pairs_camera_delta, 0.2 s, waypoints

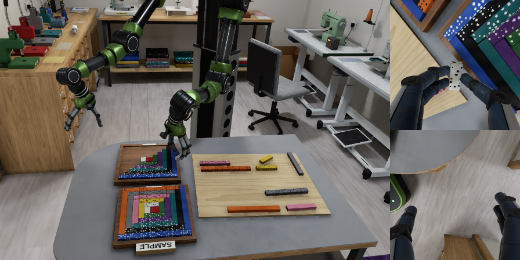R -496 -20 1394, -16 92 37, -79 10 -60, 126, tips 0 -75 146, 12 74 147, -12 74 147. L -59 98 1273, 17 92 34, -74 -11 66, 15, tips 0 17 145, 12 -15 146, -12 -15 146. Base. Camera 828, 4 -85 -52

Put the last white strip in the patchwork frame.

R: rotation rx=-0.1 ry=+0.0 rz=+0.0 | L: position x=-86 y=-15 z=+28 rotation rx=-2.7 ry=+22.3 rz=+12.2 grip=-15 thumb thumb_x=+0 thumb_y=-8 thumb_z=-2 index index_x=+0 index_y=+6 index_z=-2 middle middle_x=+0 middle_y=+7 middle_z=-3 | base forward=+0 left=+0 turn_left=+0.0
